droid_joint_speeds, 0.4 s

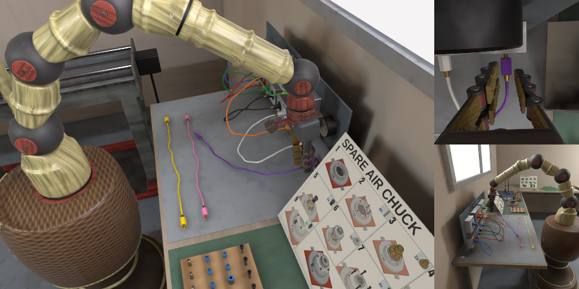R joints 26 25 28 69 2 50 -16, 677 -303 862, 13 -3 -99, -19 -98 0, 23. Torso joints 89. Base. Camera 256 -801 1506, 24 71 -66, 91 -40 -9

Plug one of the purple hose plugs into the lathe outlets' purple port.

[0.03, -0.23, 0.17, 0.23, 0.15, -0.48, -0.13, 0.83, 0.000, 0.000, 0.000, 0.000]
